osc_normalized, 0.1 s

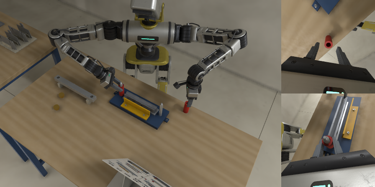R 327 -138 84, 3 71 -71, 100 -4 0, 29. L 408 235 103, 0 0 -100, -100 0 0, 56. Base. Camera 1222 12 1119, -64 -3 -77, -6 100 1

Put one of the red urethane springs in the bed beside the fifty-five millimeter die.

[0.001, 0.001, -0.008, 0.000, 0.000, 0.000, 0.66, 0.000, 0.000, 0.000, 0.000, 0.000, 0.000, -0.03, 0.000, 0.000, 0.000]
